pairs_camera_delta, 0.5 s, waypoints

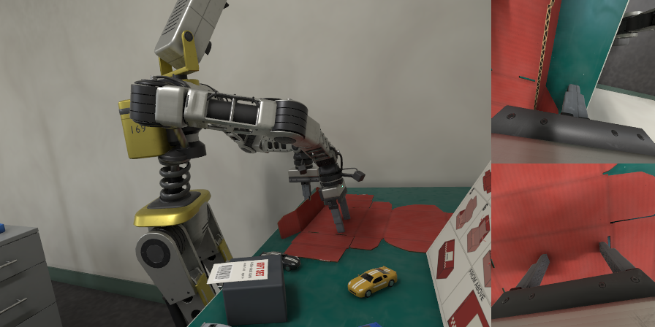R 296 175 948, 29 95 8, -44 20 -88, 96. L 229 134 1160, 14 98 16, -89 5 46, 0. Base. Camera 379, -13 -98 -16

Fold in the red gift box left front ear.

R: position x=+2 y=+7 z=+0 rotation rx=-0.9 ry=-3.3 rz=-0.8 grip=+1 | L: position x=+5 y=+8 z=+23 rotation rx=+0.1 ry=+0.0 rz=+0.2 | base forward=+0 left=+0 turn_left=+0.0
